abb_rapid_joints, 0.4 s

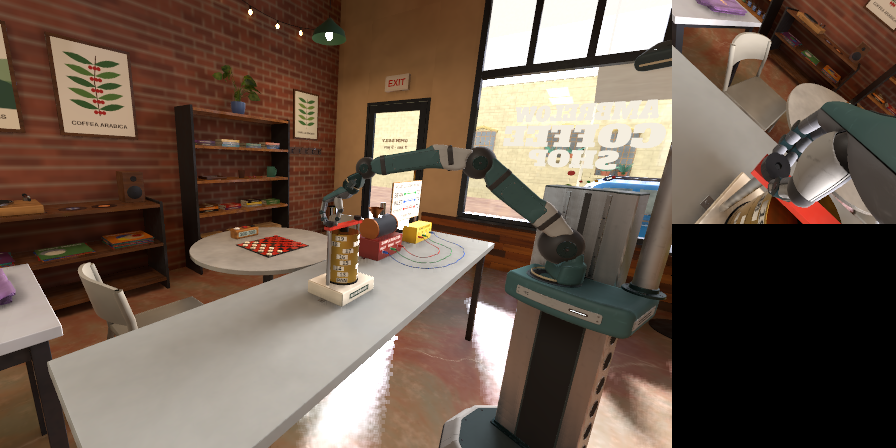R joints 52 42 60 41 13, 525 -561 308, 12 6 -99, 46 -89 0, 22, tips 8 28 123, 21 66 125, 4 64 125. Torso joints 594. Base. Camera 1090 365 550, -52 -82 -22, -85 53 4
MoveAbsJ [52.1,41.7,59.8,40.7,12.9], vmax, fine, tool0;
g_MoveTo 21.7;
Set_thumb [7.6,28.2,123.5];
Set_index [21.2,65.8,125.4];
Set_middle [3.9,64.0,124.7];
Set_torso [594.4];
Set_base [0.0,0.0,0.0];

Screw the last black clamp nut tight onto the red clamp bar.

MoveAbsJ [52.6,39.9,63.8,37.0,22.7], vmax, fine, tool0;
g_MoveTo 4.0;
Set_thumb [27.6,59.2,110.5];
Set_index [20.3,43.0,116.5];
Set_middle [4.0,55.8,121.7];
